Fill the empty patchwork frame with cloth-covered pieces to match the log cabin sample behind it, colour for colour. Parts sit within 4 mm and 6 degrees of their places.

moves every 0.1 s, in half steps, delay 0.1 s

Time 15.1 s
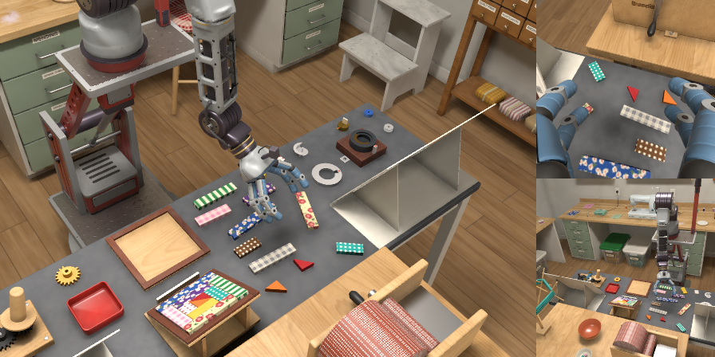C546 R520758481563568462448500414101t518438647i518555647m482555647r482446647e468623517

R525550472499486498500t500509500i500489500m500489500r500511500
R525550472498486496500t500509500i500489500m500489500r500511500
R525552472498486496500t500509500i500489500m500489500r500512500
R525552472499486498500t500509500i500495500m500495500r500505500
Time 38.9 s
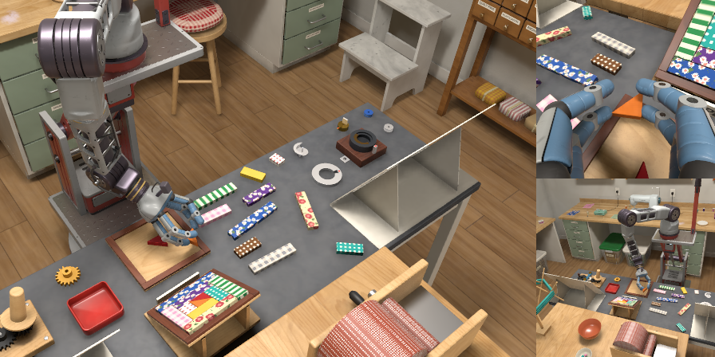C546 R462783480580555478474500404024t518480646i518520645m482526647r482475647e413655479

R461502500501460502500
R462504499500460500500
R464504498500460500500
R466504497501460502500
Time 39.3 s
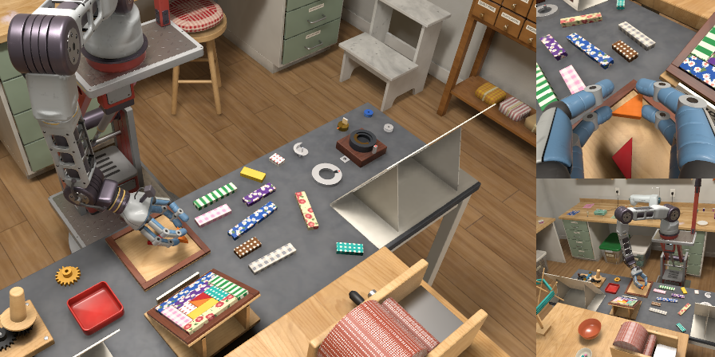C546 R454783481583555502502500400024t518480646i518520645m482526647r482475647e402654479

R468502497501460502500
R470504496500462500500
R472504495500462500500
R473504494500460500500
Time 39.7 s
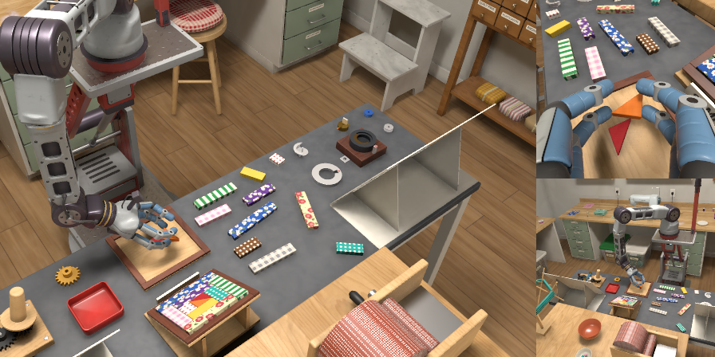C546 R447784481579556526531500405024t518480646i518520645m482526647r482475647e398655479

R477504493501460502500
R481506491501462502500
R483506490500462500500
R487506490500462500500
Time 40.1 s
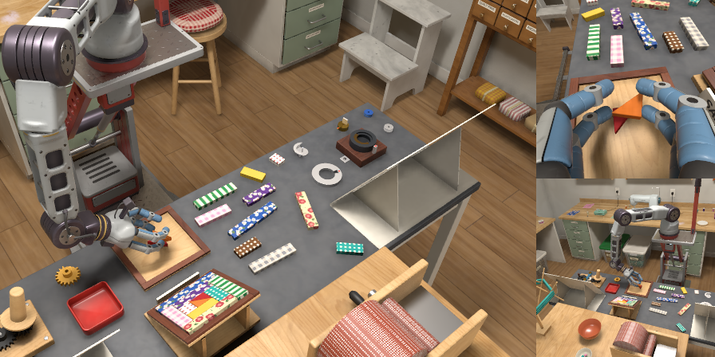C546 R441785480568556547557500418024t518480646i518520645m482526647r482475647e400659478

R492508491500464500500
R494508492500472500500
R498508495500482500500
hold
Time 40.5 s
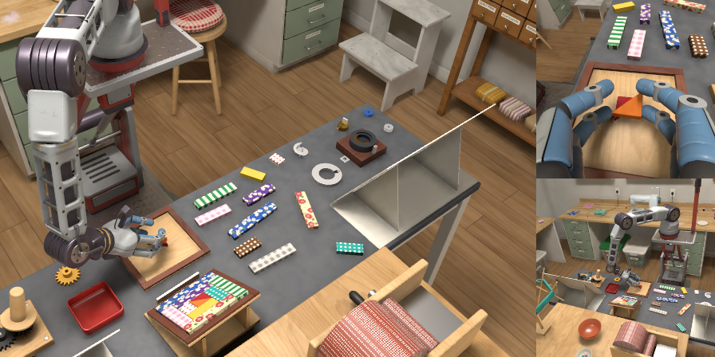C546 R439786478554556563576500435024t518480646i518520645m482526647r482475647e404665477

R499502498500498500500
hold
R500500500
hold
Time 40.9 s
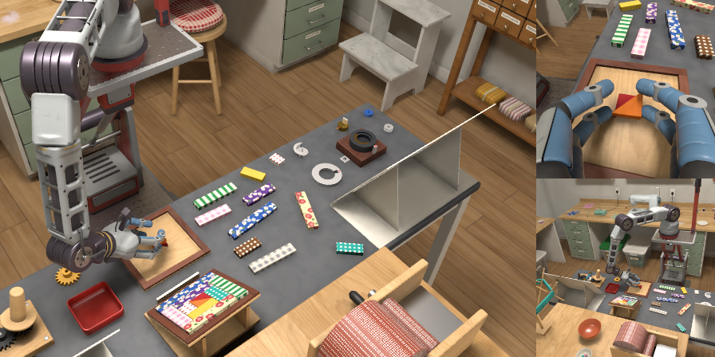C546 R438787478552556565578500437024t518480646i518520645m482526647r482475647e405666477

R499500498500504500500
R497502497500508500500
R497506499
R500512500500504500500
R500516500
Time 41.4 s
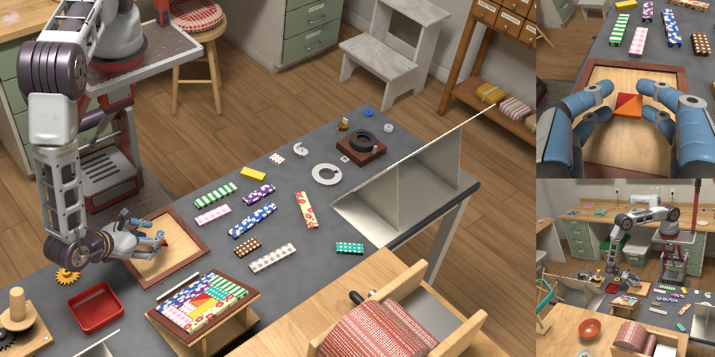C546 R438787477554556563576500435024t518480646i518520645m482526647r482475647e404666477

R500518500
R503518501
R503514503
R503510503
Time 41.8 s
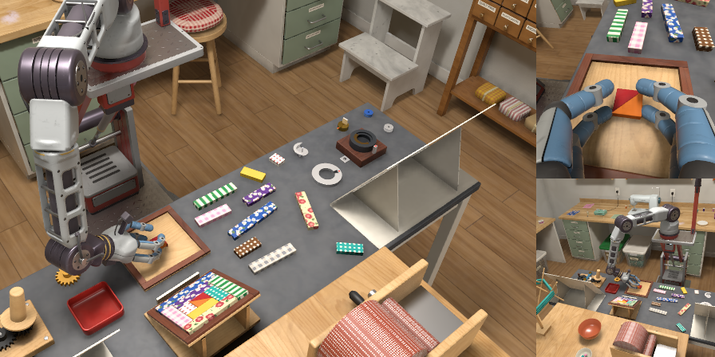C546 R438791477555556562575500434024t518480646i518520645m482526647r482475647e404670477

hold
R501502502
hold
hold
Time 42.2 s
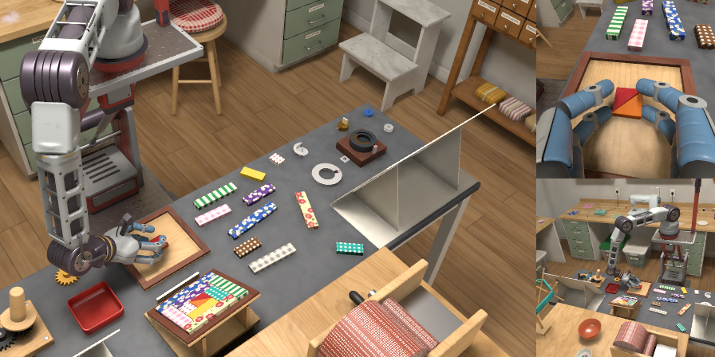C546 R439792478555556562575500434024t518480646i518520645m482526647r482475647e404671477

hold
Rt500499500i500502500m500495498r500505499
R500498500t500492501i500508501m500502499r500498500
Rt500485501i500515501m500509499r500490500
R500498500t500485501i500516501m500511500r500488500
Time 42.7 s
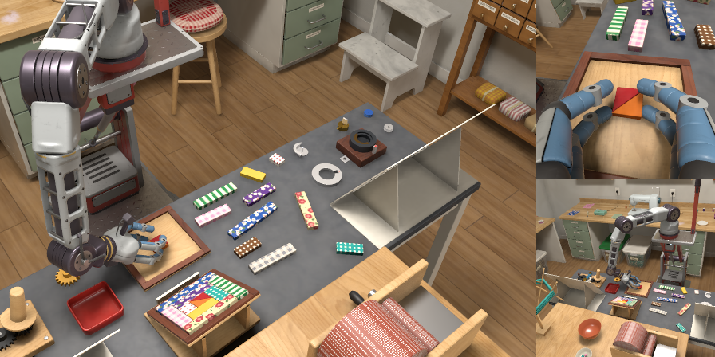C546 R439792478555556562575500434029t518477646i518522646m482527647r482474647e404671477

R500498500t500490500r500490500
hold
R500498500
R500496500
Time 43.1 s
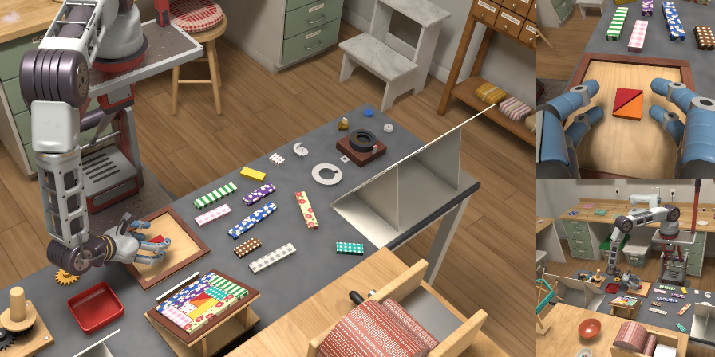C546 R439792478555556562575500434059t518462647i518537647m482537647r482463647e404670477

hold
R500496500
R507482506
R515468515
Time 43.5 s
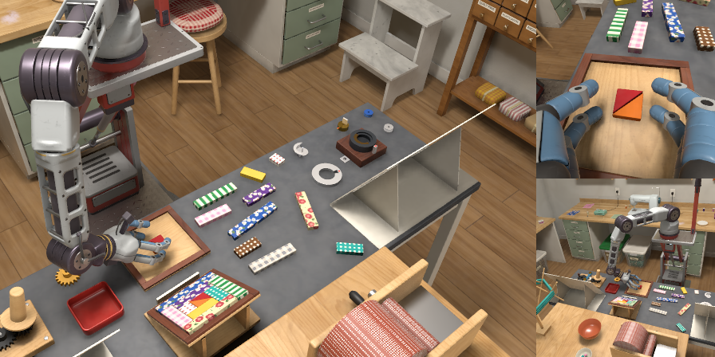C546 R439791478555556562575500434060t518462647i518538647m482538647r482462647e404669477

R536464537
R554470559
R567480573499500503500
R571486576
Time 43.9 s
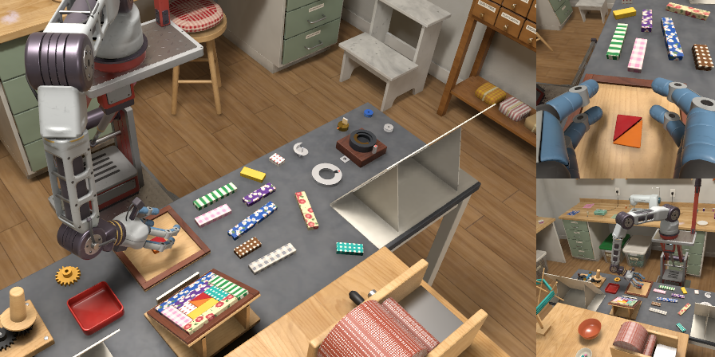C546 R446784486555556562575500434060t518462647i518538647m482538647r482462647e410660478

R571490576
R571494576
R571498576
R571498578
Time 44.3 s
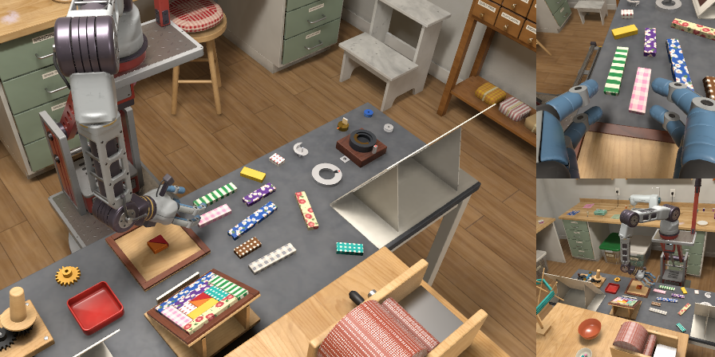C546 R461782502554557562575501434060t518462647i518538647m482538647r482462647e423654481

R571500576498500501500
R571500576
R571502576
R571502578
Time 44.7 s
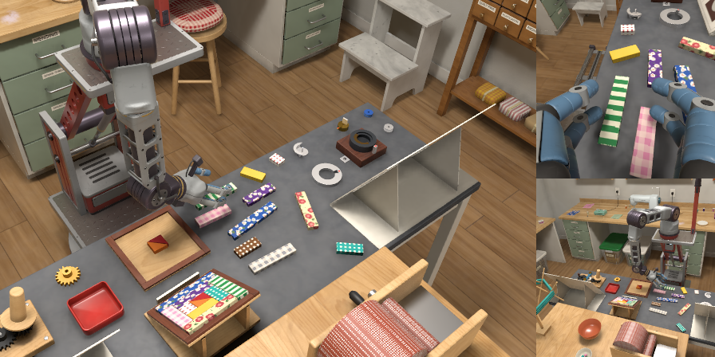C546 R476782519554558561575501434060t518462647i518538647m482538647r482462647e440652486

R571504578
R571504576
R571504576
R571506576498502501500
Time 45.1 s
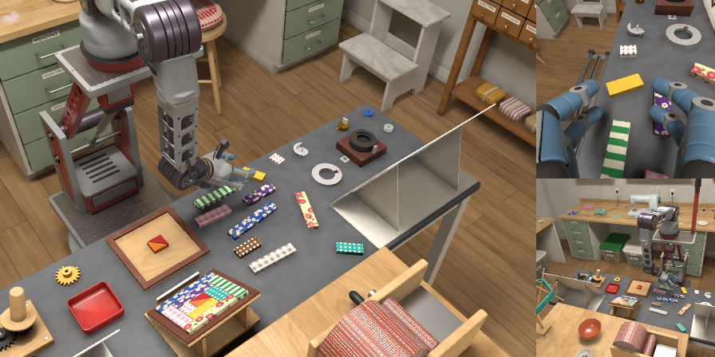C546 R491783536553558561575501434060t518462647i518538647m482538647r482462647e459652495

R571508578
R571508576
R568512575
R563514569
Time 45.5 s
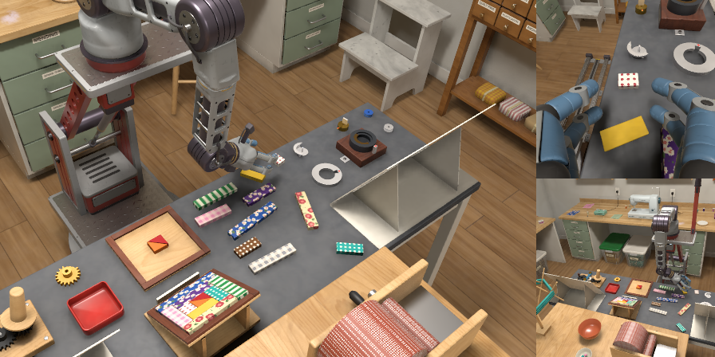C546 R506785552553559560575501434060t518462647i518538647m482538647r482462647e478653509

R546518550498500501500
R528518529
R512512512
hold
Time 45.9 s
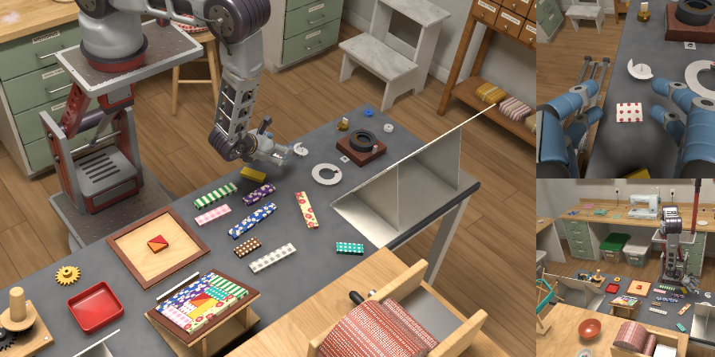C546 R516788563553560560575501434060t518462647i518538647m482538647r482462647e489656521

hold
hold
R504512500t500502500i500498500m500498500r500502500
R508526499499500498500t500501500i500499500m500499500r500501500
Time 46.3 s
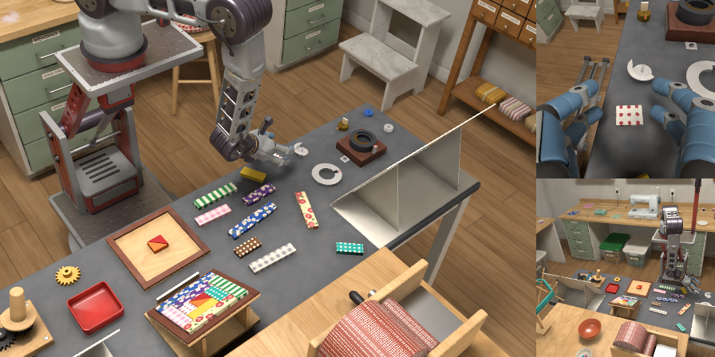C546 R517789564553560560575500434060t518462647i518538647m482538647r482462647e490657521

R506528499t500503499i500495499m500495499r500505499
R502522499t500501500i500499500m500499500r500501500
R500514500t500501500i500499500m500498500r500502500
Rt500503500i500496500m500496500r500504500
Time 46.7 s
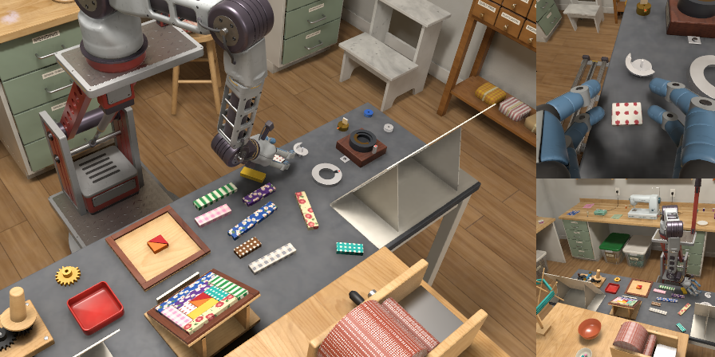C546 R518794564553560560575500434055t518464646i518535646m482535646r482465646e491662521

Rt500501500i500499500m500499500r500501500
Rt500502500i500497500m500497500r500503500
Ri500499500
Rt500505500i500496500m500495500r500505500
R500502500i500495500m500495500r500505500
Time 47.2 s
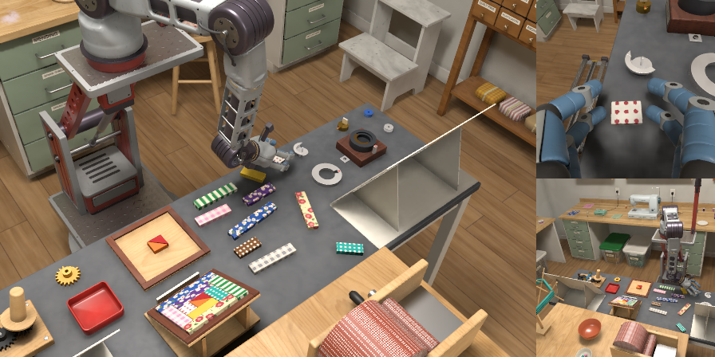C546 R518795564554560560575500434050t518467646i518532646m482532646r482468646e491663521

Rt500505500m500495500r500505500
R500500500t500505500i500496500m500495500r500505500
Rt500505500i500496500
Rt500501499m500497499r500503499
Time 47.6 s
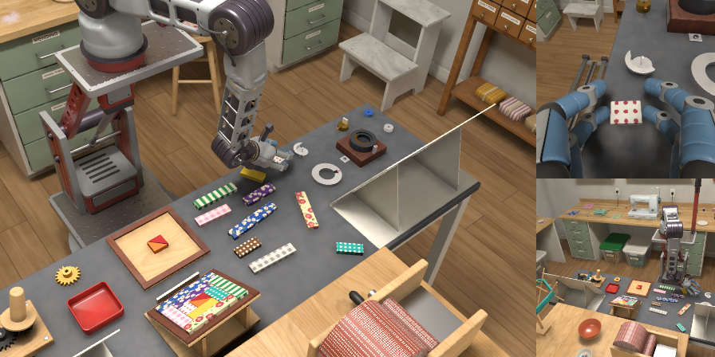C546 R518795564554560560575500434039t518473646i518528646m482527647r482473647e491663521

Rt500503499i500493499m500492498r500508498
R500496500t500504499i500492498m500489497r500511497
R496484495500502500500t500506499i500491498m500488497r500512497
R492472491500508500500
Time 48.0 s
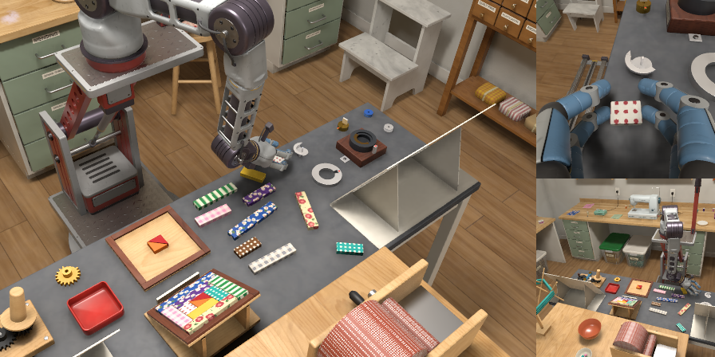C546 R518795564554560560575500434028t518477645i518521645m482526646r482474646e491663521

R484472483500520500500t500497501i500506502m500499500r500501500
R478478479500532500500m500498500r500502500
R474484474500538500500
R472486471500538500500m500497500r500503500
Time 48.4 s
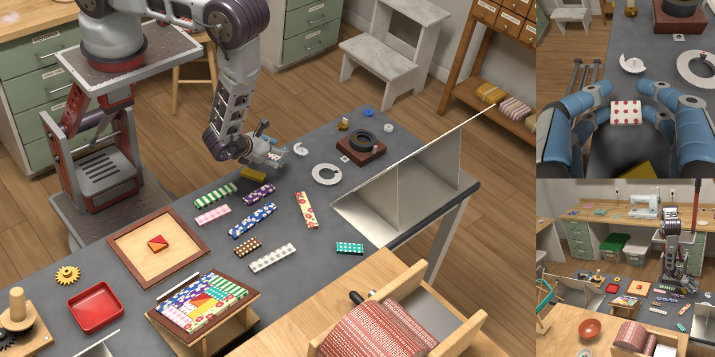C546 R515789560561560552565500424028t518477646i518521646m482526647r482474647e488658519

R468488466500538500500m500496500
R465490465500540500500r500504500
R464492463500540500500
R464494463500538500500m500495499r500505499
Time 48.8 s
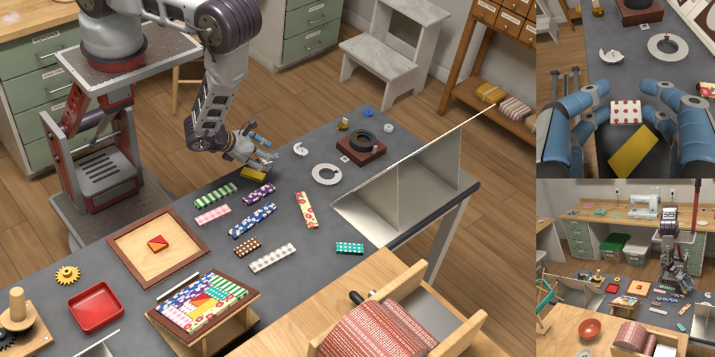C546 R509786552573560532540500408032t518476646i518524647m482526647r482474647e484659514

R461494460500538500500
R459494461500540500500r500506499
R458494459499540498500r500506498
R459494457499540498500m500494498
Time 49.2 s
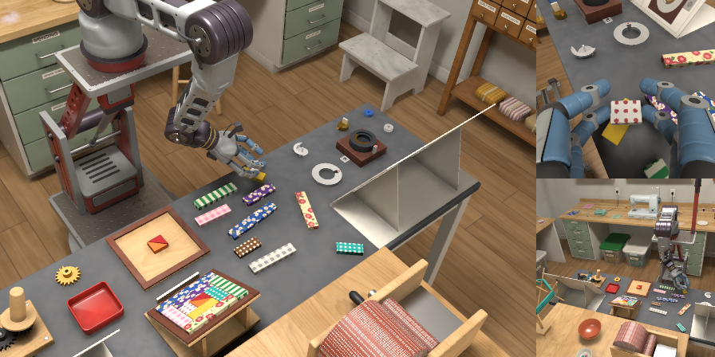C546 R501785543579560510512500401032t518476646i518524647m482526647r482474647e479662508

R458496455500540500500r500506498
R459496457500540500500m500493498r500506498
R457496456500540500500r500507498
R457496456500538500500
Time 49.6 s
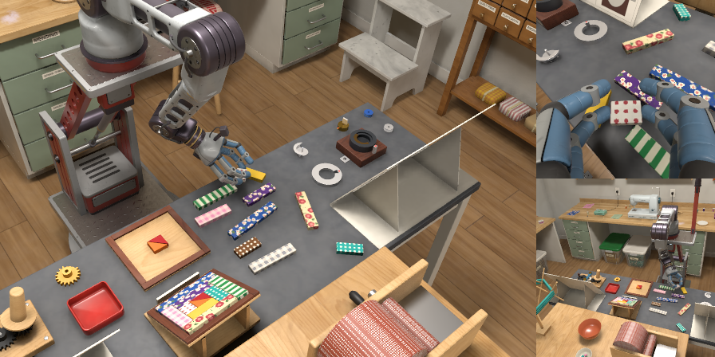C546 R492784533579560486483500401032t518476646i518524647m482526647r482474647e476666504

R457498456498538501500m500493498
R458498453498540501500m500492498r500508498
R458498453500540500500
R456498454499540498500
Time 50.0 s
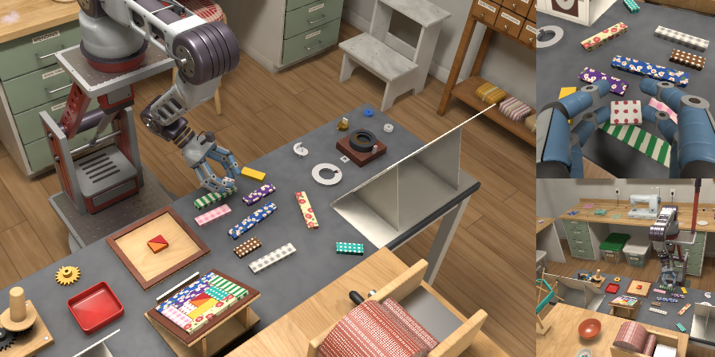C546 R482783523572560465456500410032t518476646i518524647m482526647r482474647e473670502

R457498456498540501500m500492498
R458498455498540501500m500491498r500509498
R458498455500540500500
R458500455500540500500
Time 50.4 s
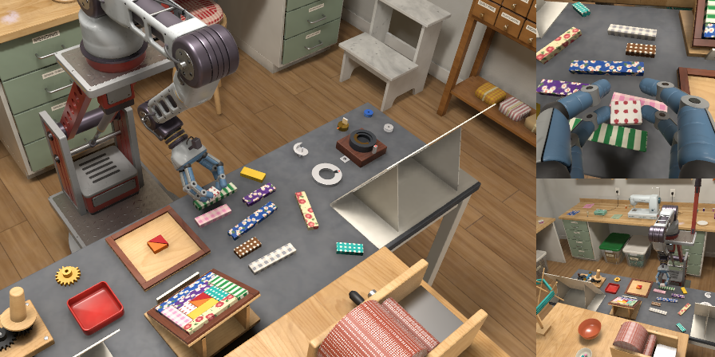C546 R472783512558560445432500427032t518476646i518524647m482526647r482474647e473671501

R458500455500540500500
R460500454500540500500m500490498r500510498
R461500456498540501500
R462500458498540501500m500490497
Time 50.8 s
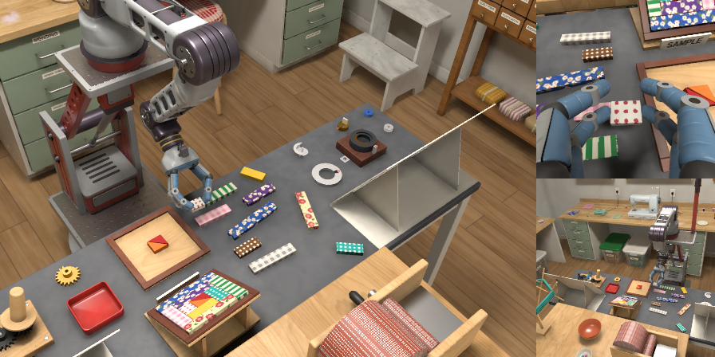C546 R463783502541560431414500449032t518476646i518524647m482525647r482475647e474669502

R462500458500540500500
R464500457500542500500m500489497
R465502461500542500500r500511497
R466502462500540500500
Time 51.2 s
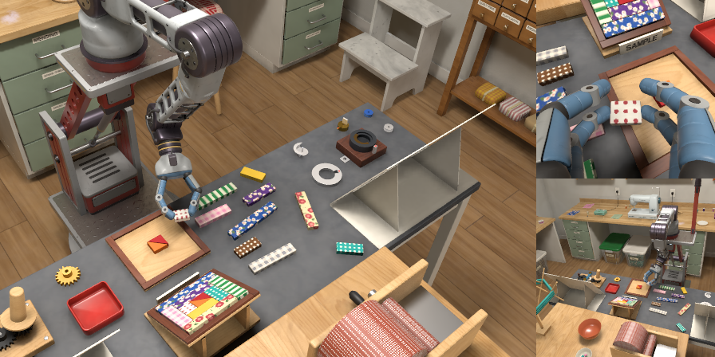C546 R454783492519560422403500477032t518476646i518524647m482525647r482474647e475665504

R468502462501540502500
R469502464501540502500m500489497r500512497
R472502466500540500500
R472502466500540500500
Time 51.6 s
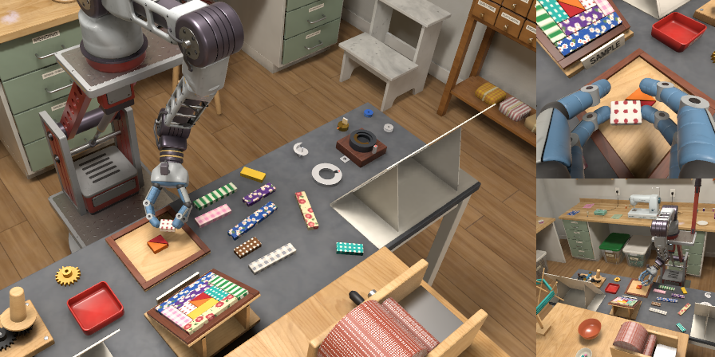C546 R446783484495560420400500506032t518476646i518524647m482525647r482475647e475660505

R474502470500540500500m500488497
R475504472500540500500r500513496
R478504475500538500500
R479504477503538501500
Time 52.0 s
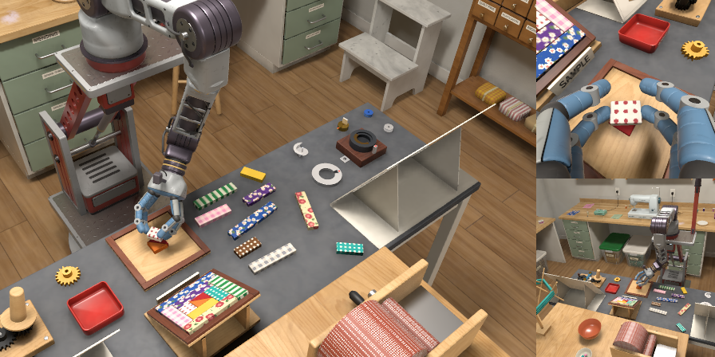C546 R439784478472559424406500535032t518476646i518524647m482525647r482475647e474656505

R481504478502540499500
R485506480500540500500m500487497
R489506485501538502500r500513496
R492506491501536502500
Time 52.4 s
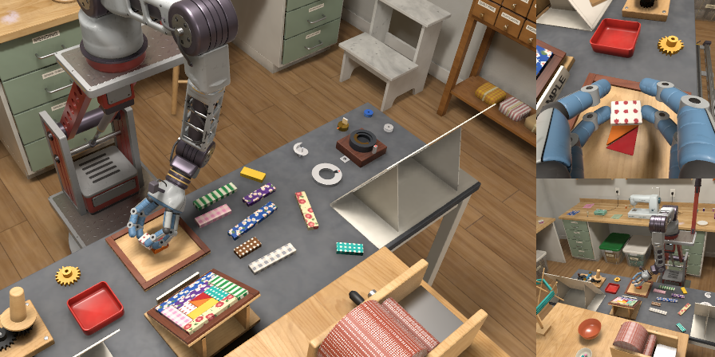C546 R435785473452560436420500560032t518476646i518524647m482525647r482475647e472654504

R495508493500528500500r500514496
R498508496500518500500m500486496
hold
R500502500500502500500
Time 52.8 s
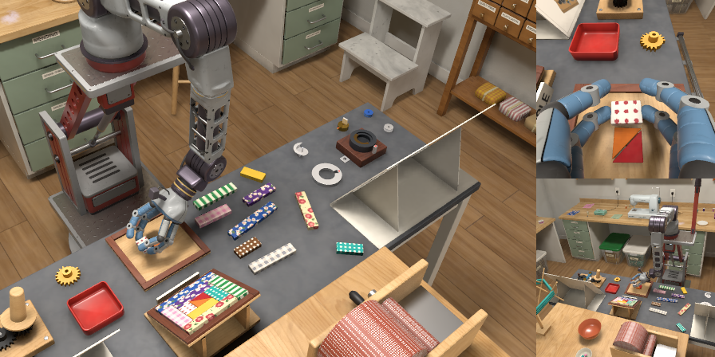C546 R433786472439559447434500575032t518476646i518524647m482526647r482475647e472655503

hold
Rm500485495
R500500500
R496508500500504500500
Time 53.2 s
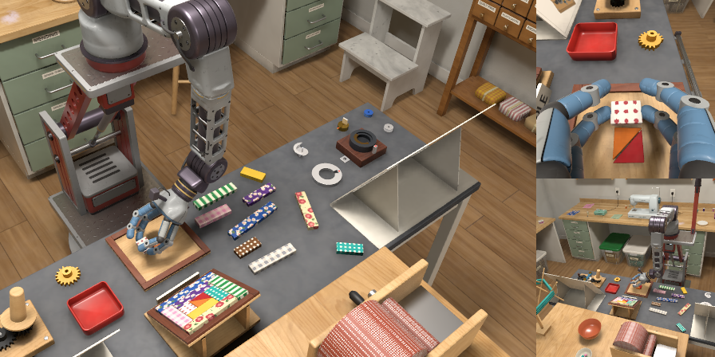C546 R433787472439560448435500576032t518476646i518524647m482525647r482475647e472655503

R492516501500506500500r500515496
R496520500500504500500
R499518503500502500500
R501516502m500485496
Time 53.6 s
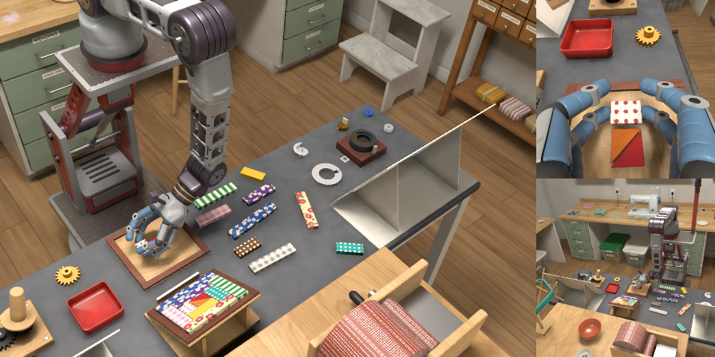C546 R432790472437559450437500578032t518476646i518524647m482525647r482475647e472658502

R503514501
R503510501m500484496
R502506504r500516496
Rm500484495
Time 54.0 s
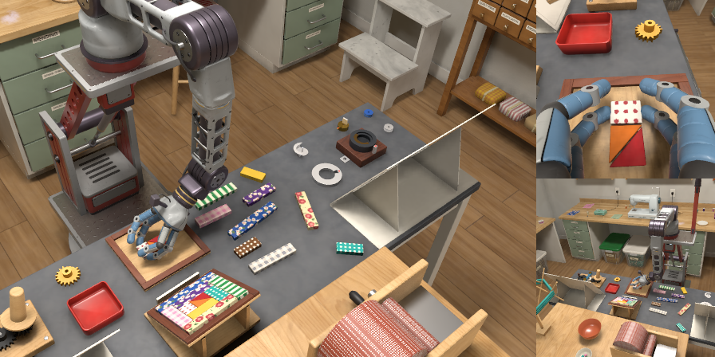C546 R432793472437559450438500578032t518476646i518524647m482525647r482475647e473661502

hold
Rm500484495r500516495
hold
Rt500498500i500502500m500486495r500514495
Rt500494500i500506500m500490496r500510496
R500498500t500491501i500509500m500495497r500506497
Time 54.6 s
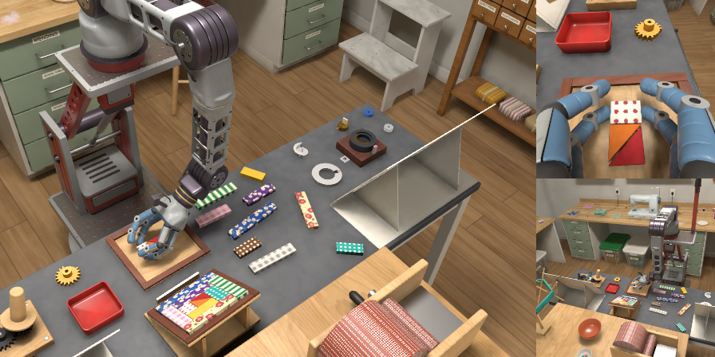C546 R432793473437560450438500578034t518475646i518525647m482525647r482475647e473661502

Rt500490501i500511500m500500498r500501498
R500498500t500489500i500511500m500506499r500495499
R500498500t500489500i500512500m500512500r500488500
R501494502t500489500i500512500m500517501r500482501
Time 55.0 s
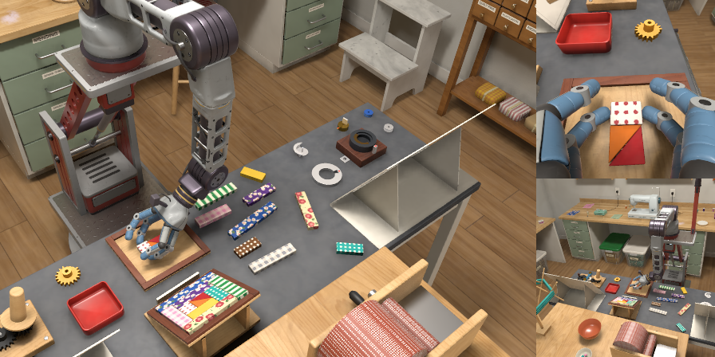C546 R432792473437560450438500578060t518462647i518537647m482529645r482472645e473661503

R505480507500498500500t500489500i500512500m500519501r500480501
R516466517500496500500t500491500i500510500m500516501r500484501
R537462540500492500500r500490500
R558468562500486500500
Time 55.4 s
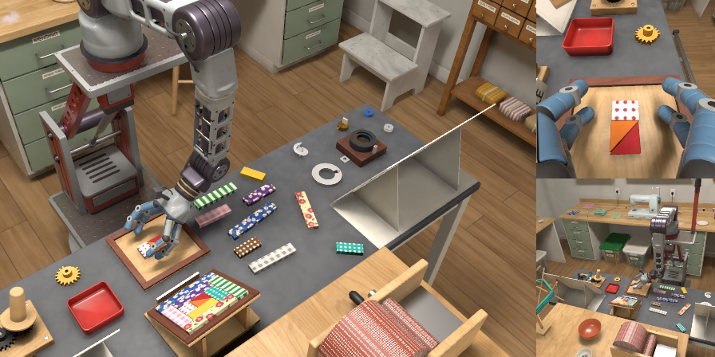C546 R435787475438560449436500577086t518449647i518551647m482550647r482450647e474656505

R571478576500484500500
R570488581500486500500
R573492582500488500500
R573496582502488499500
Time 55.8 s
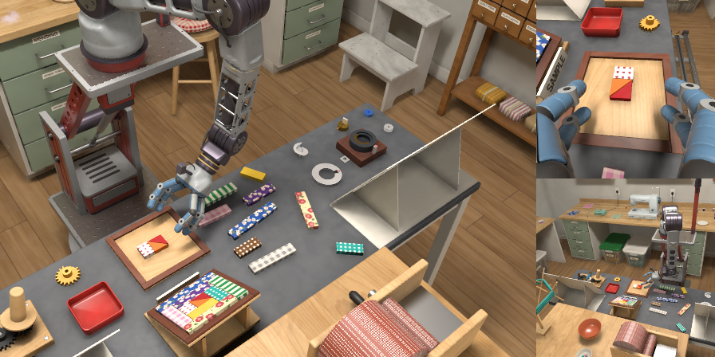C546 R449783492444559442428500569089t518448647i518553647m482552647r482447646e488652521

R573498582502488499500
R573500582500488500500
R575502581500486500500
R573504582502486499500
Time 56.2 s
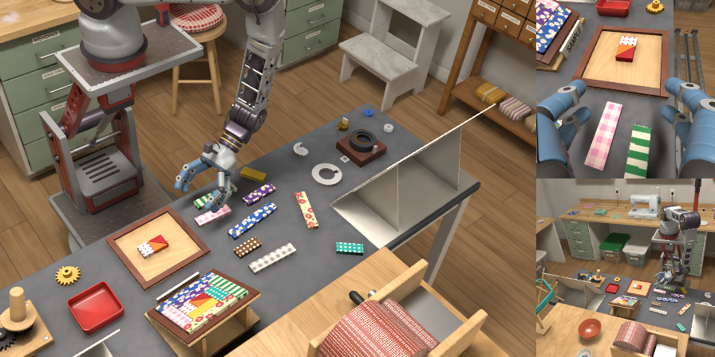C546 R465782509450559437421500562089t518447647i518553647m482552647r482447646e500651544

R571504582502488499500
R573506582502488499500
R572508580500486500500
R572510580500484500500
